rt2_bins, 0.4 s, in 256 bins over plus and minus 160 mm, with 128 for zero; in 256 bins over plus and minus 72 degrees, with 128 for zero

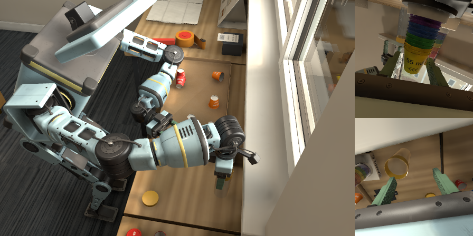R 659 -301 173, -1 1 -100, 0 -100 -1, 78. L 489 -106 99, 89 -47 0, 47 89 -1, 56. Base. Camera 614 -846 1002, -12 67 -73, 98 17 0

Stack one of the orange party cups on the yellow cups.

0 128 128 128 128 128 128 73 133 132 164 125 138 129 126 128 128 128
